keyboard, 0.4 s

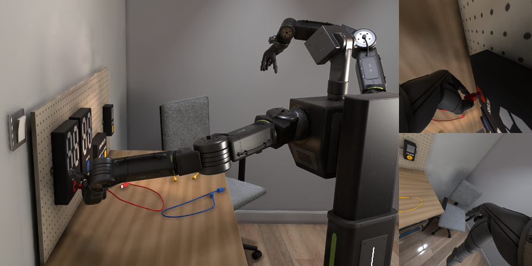R 306 204 1968, 0 100 0, -46 0 89, 81, tips 13 -10 103, 18 89 104, 3 90 105, -11 90 102, -24 88 86. L -338 507 1306, -47 2 88, 0 -100 2, 1, tips 13 -29 104, 14 -48 105, 6 -38 53, -9 -36 47, -18 -35 43. Base. Camera 654, 1 24 97, 100 -3 0

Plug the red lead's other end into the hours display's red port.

L> d5 f1 w1 x1
